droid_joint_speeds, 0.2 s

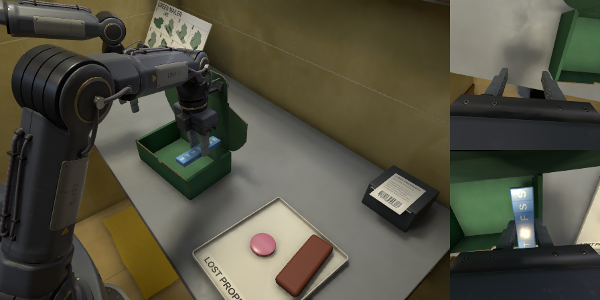R joints -35 38 -20 77 -10 74 22, 514 -90 116, 0 -5 -100, -1 -100 5, 33. L joints -17 24 -8 86 -17 75 15, 484 192 143, 0 0 -100, -1 -100 0, 59. Torso joints 413. Base. Camera 131 -570 623, 54 54 -65, 70 -71 -1

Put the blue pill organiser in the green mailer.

[0.00, 0.09, 0.02, 0.07, 0.01, -0.14, 0.05, 0.72, 0.00, 0.00, 0.00, 0.00, 0.00, 0.00, 0.00, 0.46, 0.000, 0.000, 0.000, 0.00]
